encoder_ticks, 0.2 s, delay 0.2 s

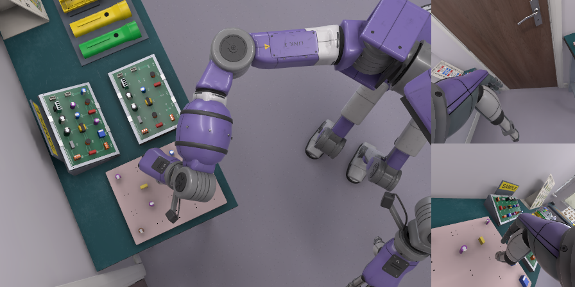R joints 129 60 -100 82 57 -101 113, 553 -480 851, -1 -4 -100, -5 -100 4, 11, tips 15 28 125, 15 65 125, 6 42 73, -10 40 66. L joints 123 22 -58 113 61 -115 74, 502 19 1021, 0 0 -100, -100 0 0, 96, tips 15 12 123, 21 -106 124, 4 -106 125, -13 -107 122. Torso joints 297. Base. Camera 639 -280 2048, -18 -9 -98, -53 85 2
3511,2727,910,2981,2701,898,3337,11,15,28,125,15,65,125,6,42,73,-10,40,66,3450,2293,1384,3333,2736,735,2896,96,15,12,123,21,-106,124,4,-106,125,-13,-107,122,297,0,0,2048

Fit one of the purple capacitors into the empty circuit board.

3477,2625,908,2854,2672,1040,3205,11,15,28,125,15,65,125,6,43,73,-10,40,66,3441,2295,1380,3336,2732,740,2897,96,15,12,123,21,-106,124,4,-106,125,-13,-107,122,302,0,0,2048
